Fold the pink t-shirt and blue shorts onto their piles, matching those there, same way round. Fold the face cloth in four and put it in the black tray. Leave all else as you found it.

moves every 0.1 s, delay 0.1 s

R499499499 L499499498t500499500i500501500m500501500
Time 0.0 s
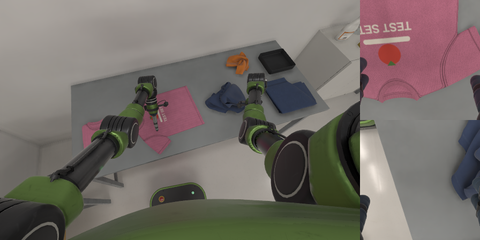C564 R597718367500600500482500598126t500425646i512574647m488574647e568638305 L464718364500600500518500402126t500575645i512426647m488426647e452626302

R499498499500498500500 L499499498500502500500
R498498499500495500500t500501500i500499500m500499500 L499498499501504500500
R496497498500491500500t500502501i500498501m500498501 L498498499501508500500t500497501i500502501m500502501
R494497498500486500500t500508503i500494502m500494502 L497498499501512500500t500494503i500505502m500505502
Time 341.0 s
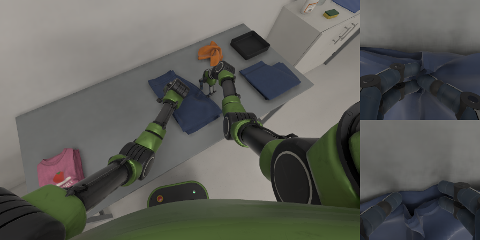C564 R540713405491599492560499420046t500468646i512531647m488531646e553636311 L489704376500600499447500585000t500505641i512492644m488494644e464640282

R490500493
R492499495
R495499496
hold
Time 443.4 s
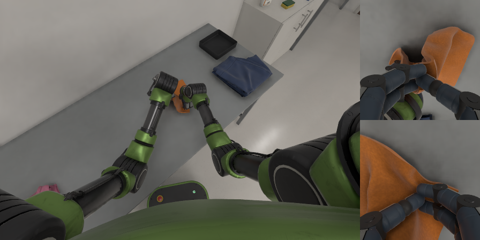C564 R509716382495600498549500413000t500497641i512504643m488503643e544649286 L486678376514597518448492585000t500504640i512499642m488492645e457646273

hold
Rt500516490
hold
hold
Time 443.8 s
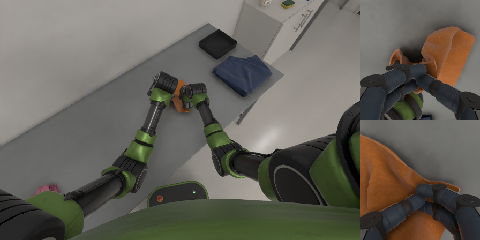C564 R509716382495600498549501413000t500498641i512504643m488502643e544649285 L486678376514597518448492585000t500504640i512499642m488492645e457646273

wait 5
R500500499
R501497499500499500500
R502493499
R503488499i500486493
R503484499499499500500m500487494
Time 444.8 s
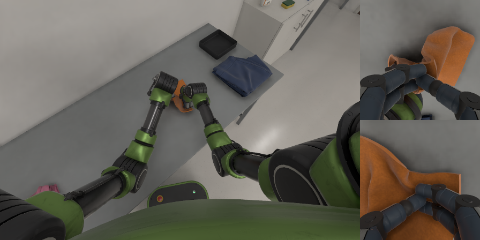C564 R509714382495600498550500413000t500499640i512502643m488502643e544649285 L486678376514597518448492585000t500504640i512499642m488492645e457646272

R504482499
R504483500m500487493
R503486500500499500500t500494505i500502503m500501503
Rm500502503
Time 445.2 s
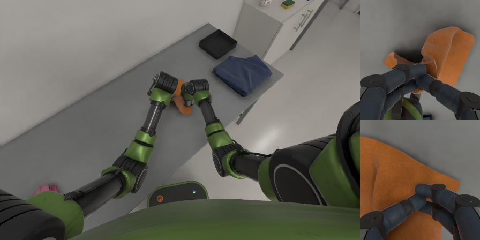C564 R511709382495600497550500414000t500499640i512503643m488502643e545649285 L486678376514597518448492585000t500504640i512499642m488492645e457646273

Rt500496504
Rt500502499i500498499m500497499
Rt500504498i500496498m500496498
Rt500501500i500499500m500498500
R501498498t500499501m500499500 L498501498
R503496497t500498501i500502501m500502500 L496503498499501501500
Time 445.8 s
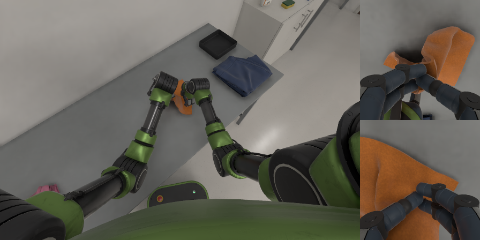C564 R511708382495600497551500414000t500495644i512504646m488504646e545649285 L486678376514597518448492585000t500504640i512499642m488492645e457646272

R506493496t500493501i500507501m500508500 L493506497499502502500
R509491495t500497501i500503500m500504500 L491508496498503503500
R511489495t500491500i500509500m500510500 L488511494498504504500
R512489494t500498500i500502500m500502500 L487513494497505504500
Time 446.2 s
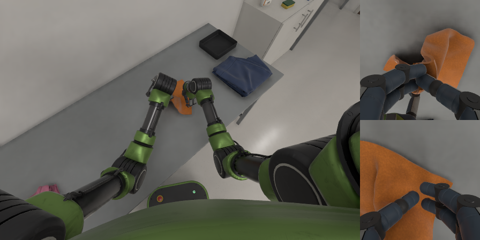C564 R514705381495600497551500414003t500489645i512509646m488510646e546650283 L483681375511598515451492587000t500503640i512499642m488492645e456646272

R511489494t500491500i500509500m500509500 L485515494497505504500
R510490493t500498500i500502500m500502500 L485515495497505504500
R508492494t500492500i500508500m500508500 L485516495498505504500
R506493495t500498500i500502500m500502500 L485516496498505504500i500511494
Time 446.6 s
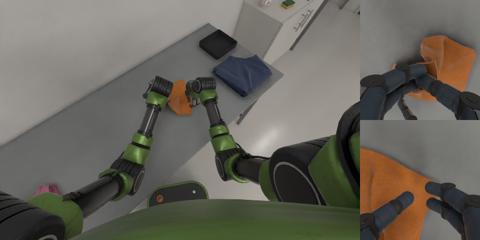C564 R517702379495600497551500414016t500483645i512516646m488516646e547650281 L478687374507599511457493590000t500503640i512499642m488492645e455647270

R505495495t500493500i500508500m500508500 L485516496499506503500
R504496495t500498500i500502500m500502500 L485516496499506503500
R504496495t500493500i500507500m500507500 L485516496499506503500
R503496496501500499500t500498500i500502500m500502500 L485517496499505503500
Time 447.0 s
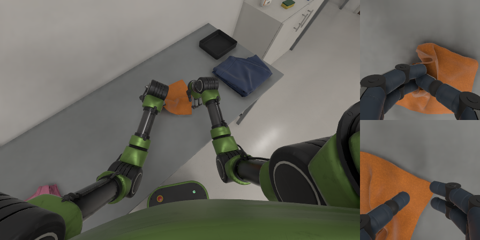C564 R519701378495600497551500414026t500478645i512521647m488521646e548651280 L473692373504599509462493592000t500503640i512499642m488492645e453648269

R503496496t500494500i500507500m500507500 L485517497499505503500
R503497497t500498500i500502500m500502500 L485518497499505503500m500518491
R502497497t500494500i500506500m500506500 L484518498499506503500
R502497497t500498500i500502500m500502500 L485518498499506503500
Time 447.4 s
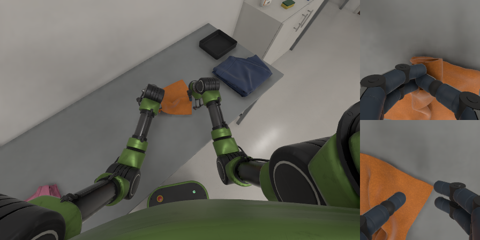C564 R520700377496600498551500414036t500473645i512526647m488526646e548651278 L468698372501600507468493595000t500503640i512499642m488493645e452648267

Rt500495500i500505500m500505500 L486517498500506502500
R501498498t500499500i500502500m500502500 L487516498500505502500
R501499498500500499500t500497500i500503500m500503500 L489513498500504501500
Ri500502500m500502500 L491510498500504501500
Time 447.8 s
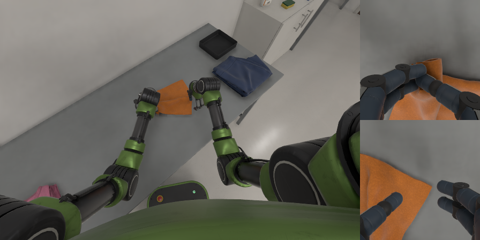C564 R520699376496600498551500414044t500469646i512530647m488530646e548651278 L463704372499600507475493597000t500503640i512499642m488493645e450649266

L494506499
R500499499
hold
hold
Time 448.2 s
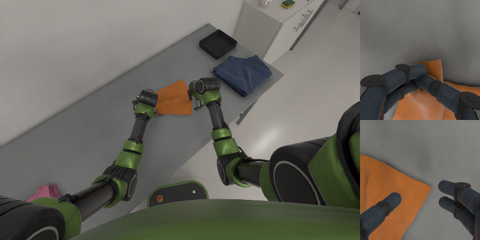C564 R521699376497600498551500414047t500467645i512532647m488532646e548651278 L461707372499600507478493597000t500503640i512499642m488493645e449649266

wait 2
R497501500501500500500
R494503501
R489507502
R487510503501500501500
R485513503
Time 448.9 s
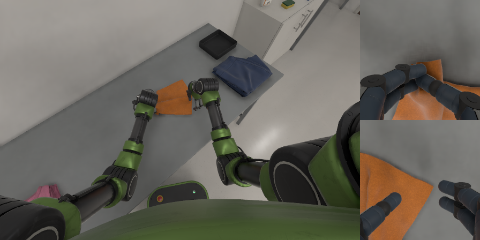C564 R519700377497600498551500414047t500467645i512532647m488532646e548651278 L461707372499600507478493597000t500503640i512499642m488493645e449649266

R485516503
R486517502501500500500
R487518502502500500500
R490518501
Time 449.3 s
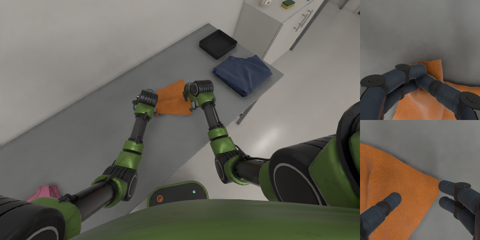C564 R514706378496600499551501414047t500467645i512532647m488532646e546651280 L461707372499600507478493597000t500503640i512499642m488493645e449649266

R492518500502500500500
R495515500
R497512499502500499500
hold
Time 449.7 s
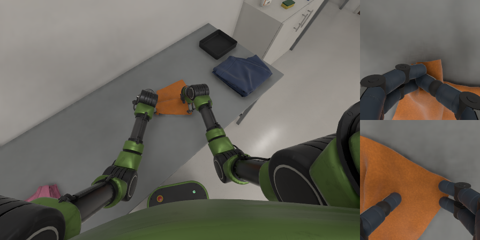C564 R511712379497600501551502414047t500467645i512532647m488532646e546651280 L462707372499600507478493597000t500503640i512499642m488493645e449649266

hold
hold
hold
R500500499
R500501499
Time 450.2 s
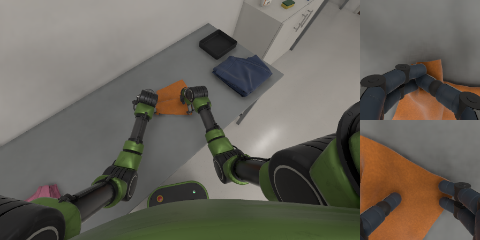C564 R511714379497600502551503414047t500467645i512532647m488532646e545651280 L461707372499600507478493597000t500503640i512499642m488493645e449649266

R500502499
R499503500
hold
R500502499
